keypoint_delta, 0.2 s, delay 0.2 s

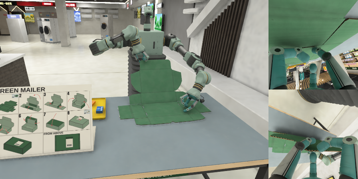R 75 308 1229, 38 93 4, 92 -38 14, 11, tips 0 0 147, 17 9 109, -18 10 111. L 331 534 951, -52 76 -39, 70 12 -70, 12, tips 0 3 149, 16 -9 108, -17 -10 108. Base. Camera 553, 1 39 92, 100 -2 0

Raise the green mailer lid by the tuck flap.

R502499501503499500495502499t500500500i500500500m502499498 L558454550573535520573549532t500499499i500500500m500500500 B500500500
